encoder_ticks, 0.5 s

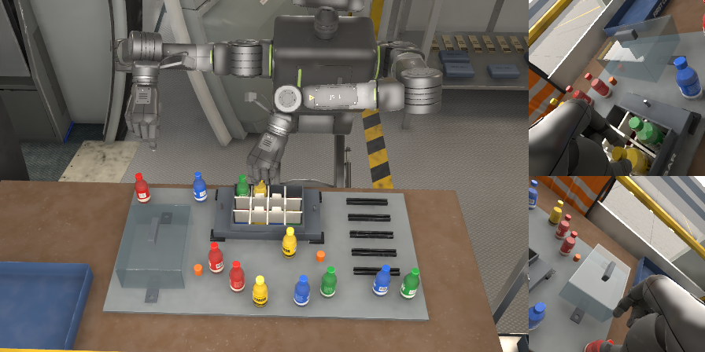R joints 124 90 -78 115 -91 88 -155, 400 -428 214, 6 0 -100, 100 0 6, 20, tips 15 23 125, 15 71 125, 6 44 75, -10 40 66, -22 39 60. L joints 120 0 -96 98 74 -67 76, 427 -173 111, 3 -3 -100, -86 51 -4, 6, tips 15 -30 124, 16 -58 126, 7 -45 63, -10 -43 56, -22 -42 50. Torso joints 203. Base. Camera 1336 -132 1087, -69 -2 -73, -3 100 0
3461,3075,1162,3361,1017,3054,285,20,15,23,125,15,71,125,6,44,75,-10,40,66,-22,39,60,3418,2045,958,3168,2887,1283,2915,6,15,-30,124,16,-58,126,7,-45,63,-10,-43,56,-22,-42,50,203,0,0,2048

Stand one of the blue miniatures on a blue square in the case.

3461,3075,1162,3361,1017,3055,286,20,15,22,125,15,72,125,6,44,75,-10,40,66,-21,39,60,3430,2065,975,3160,2912,1271,2886,19,15,-21,124,15,-70,125,7,-43,69,-10,-41,61,-21,-40,55,203,0,0,2048
